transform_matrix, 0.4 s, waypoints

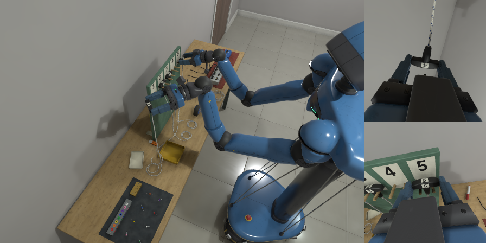R 791 -243 1166, 92 1 -38, 2 -100 0, 64. L 696 310 1346, 69 70 -16, -71 70 0, 64. Base. Camera 343 864 2044, 23 -59 -78, -92 -40 3
right matrix: 0.385 0.015 0.923 0.791 0.007 -1.000 0.013 -0.243 0.923 0.002 -0.385 1.166; gripper: 0.064
left matrix: -0.111 -0.711 0.695 0.696 -0.110 0.704 0.702 0.310 -0.988 0.002 -0.157 1.346; gripper: 0.064
base: 0.000 0.000 0.000

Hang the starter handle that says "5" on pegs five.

right matrix: 0.382 0.015 0.924 0.805 0.008 -1.000 0.012 -0.243 0.924 0.003 -0.382 1.157; gripper: 0.078
left matrix: -0.110 -0.711 0.695 0.695 -0.110 0.704 0.702 0.310 -0.988 0.001 -0.156 1.346; gripper: 0.054
